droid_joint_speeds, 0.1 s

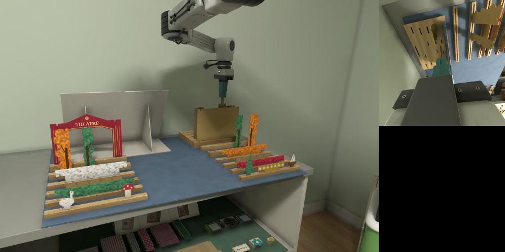R joints 16 78 96 71 -81 -82 28, 645 -456 240, -2 2 -100, -89 45 2, 1. Torso joints 603. Base. Camera -15 637 427, 59 -76 -26, -78 -62 3

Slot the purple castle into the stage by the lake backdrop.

[0.11, -0.36, 0.12, -0.39, 0.22, 0.31, 0.18, 1.00, 0.000, 0.000, 0.000, 0.00]
